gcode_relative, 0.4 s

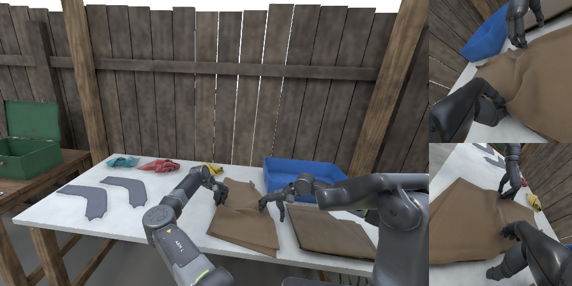R 605 72 42, -1 0 -100, 51 86 -1, 82, tips 15 -2 125, 21 95 126, 4 95 126, -12 96 122, -28 96 106. L 664 303 25, 3 -4 -100, -64 77 -5, 0, tips 16 -34 124, 22 -48 125, 7 -49 126, -13 -47 122, -28 -88 110. Base. Camera -141 254 641, 93 11 -35, 13 -99 4

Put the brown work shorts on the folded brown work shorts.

T1 G91 G1 X39.8 Y8.2 Z-2.8 A2.2 B-1.3 C0.0 S82.3
